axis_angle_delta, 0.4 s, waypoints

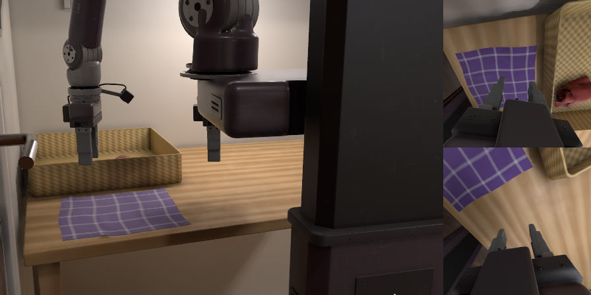R 332 135 107, 1 -1 -100, 97 -22 1, 50. L 339 417 114, 1 0 -100, 98 -20 1, 51. Base. Camera -738 386 379, 94 -24 -23, -24 -97 1

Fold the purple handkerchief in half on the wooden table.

right position: -3.2 10.0 -5.3; rotation: 0.03 0.02 1.00 17.5
left position: -5.5 3.4 -5.3; rotation: 0.00 0.01 1.00 16.4
base: 0.0 0.0 0.0
